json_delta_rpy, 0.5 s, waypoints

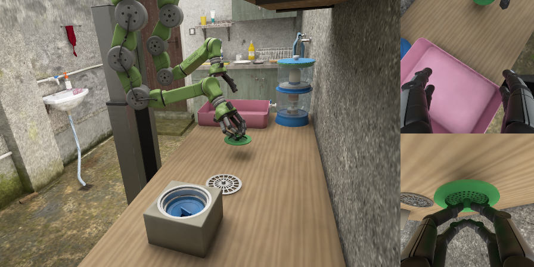R 493 -192 95, 59 -39 -71, 55 83 0, 8, tips 18 -12 146, 18 12 146, -18 4 146, -18 -6 146. L 343 152 188, 24 -35 -91, -85 -53 -2, 126, tips 18 74 147, 18 -74 147, -18 -74 147, -18 74 147. Base. Camera 659 -1187 529, -30 87 -38, 95 29 -7

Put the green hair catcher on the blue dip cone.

{"right": {"position": {"x": -17.6, "y": -128.4, "z": 23.6}, "rotation": {"roll": -0.5, "pitch": -0.2, "yaw": -14.6}, "grip": 0.00, "thumb": {"thumb_x": 0.0, "thumb_y": 18.2, "thumb_z": -8.0}, "index": {"index_x": 0.0, "index_y": -26.1, "index_z": -13.1}, "middle": {"middle_x": 0.0, "middle_y": -24.1, "middle_z": -14.1}, "ring": {"ring_x": 0.0, "ring_y": 24.1, "ring_z": -14.1}}, "left": {"position": {"x": 0.0, "y": -0.1, "z": 0.0}, "rotation": {"roll": 0.1, "pitch": 0.0, "yaw": 0.0}}}
